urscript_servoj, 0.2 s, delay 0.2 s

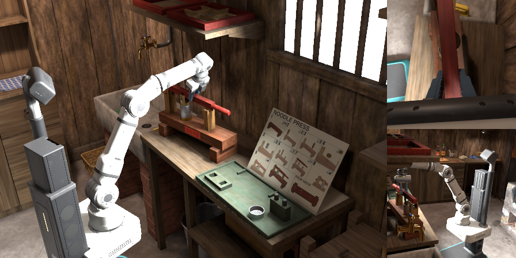R joints 11 26 57 27 95 -94, 644 -10 260, 11 44 -89, 99 -8 8, 26. Torso joints 258. Camera -791 -1380 1129, 64 61 -47, 67 -74 -5
servoj([0.1885, 0.4476, 0.9893, 0.4670, 1.6618, -1.6400])
rq_move(195)
set_torso([0.258])

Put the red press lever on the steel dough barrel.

servoj([0.1952, 0.4432, 1.0125, 0.4863, 1.6482, -1.6505])
rq_move(230)
